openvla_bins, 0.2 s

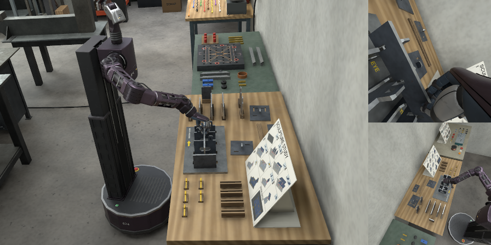R 105 51 1917, 15 97 19, 99 -15 0, 0, tips 13 32 103, 19 45 105, 5 44 105, -8 33 52, -17 32 46. Base. Camera 1246, -7 -83 -56

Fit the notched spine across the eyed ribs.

129 131 130 128 128 128 0 128 128 128 128 128 128 128 128 128 128 128 128 128 128 128 128 128 128
